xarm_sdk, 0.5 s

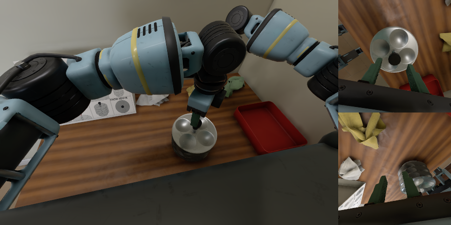R 545 -265 205, -23 33 -92, -81 -59 -1, 35. L 369 -149 232, 1 -1 -100, 76 -65 2, 55. Base. Camera 155 -15 563, 58 -12 -80, -20 -98 0
right.set_servo_cartesian([544.7, -265.2, 204.9, -179.4, 23.7, -53.4])
right.set_gripper_position(272)
left.set_servo_cartesian([368.8, -149.1, 232.4, 179.1, 0.0, 49.3])
left.set_gripper_position(427)
base.move(0.0, 0.0, 0.0)

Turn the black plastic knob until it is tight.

right.set_servo_cartesian([544.8, -264.9, 204.6, -179.4, 23.7, -53.4])
left.set_servo_cartesian([379.3, -106.3, 254.2, 179.1, 3.2, 68.7])
left.set_gripper_position(398)
base.move(-0.2, 0.1, 0.0)
